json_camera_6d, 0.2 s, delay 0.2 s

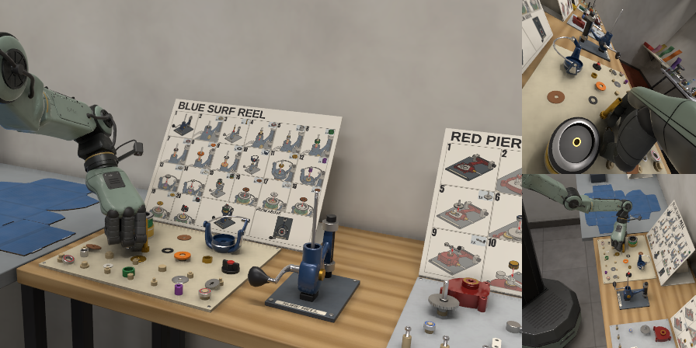R -263 149 1132, -2 96 27, 58 23 -78, 1, tips 22 42 129, 24 71 131, 8 52 86, -13 48 76. Base. Camera 440, 5 -97 -25
{"arm": {"position": [-0.263, 0.149, 1.132], "rotation": [0.816, -0.137, 0.562, 0.578, 0.231, -0.783], "gripper": 0.001, "thumb": [0.022, 0.042, 0.129], "index": [0.024, 0.071, 0.131], "middle": [0.008, 0.052, 0.086], "ring": [-0.013, 0.048, 0.076]}, "base": [0.000, 0.000, 0.000]}

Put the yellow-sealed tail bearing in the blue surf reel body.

{"arm": {"position": [-0.263, 0.132, 1.128], "rotation": [0.816, -0.138, 0.562, 0.578, 0.231, -0.783], "gripper": 0.000, "thumb": [0.023, 0.045, 0.128], "index": [0.025, 0.068, 0.130], "middle": [0.008, 0.052, 0.081], "ring": [-0.013, 0.049, 0.072]}, "base": [0.000, 0.000, 0.000]}
